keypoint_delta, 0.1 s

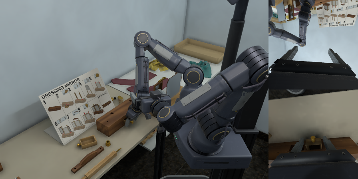R -16 948 1137, -27 94 22, -64 -1 -77, 68. L 50 555 843, -32 16 94, -95 -7 -31, 110. Base. Camera 983, 0 54 84, 100 0 0

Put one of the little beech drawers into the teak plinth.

R510500492 L500500500500500500500500500
